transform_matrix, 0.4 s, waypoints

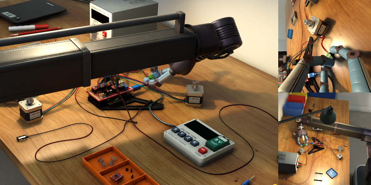R 30 827 22, -72 -31 -63, 57 25 -78, 25, tips 0 16 123, 20 11 146, -20 10 146. Camera 882 102 589, -68 55 -49, 61 79 4
matrix: -0.399 0.574 -0.715 0.030 0.917 0.252 -0.309 0.827 0.003 -0.779 -0.627 0.022; gripper: 0.025; thumb: 0.000 0.016 0.123; index: 0.020 0.011 0.146; middle: -0.020 0.010 0.146

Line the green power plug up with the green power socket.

matrix: -0.399 0.572 -0.717 0.030 0.917 0.254 -0.307 0.827 0.006 -0.780 -0.626 0.032; index: 0.020 0.011 0.147; middle: -0.020 0.011 0.146
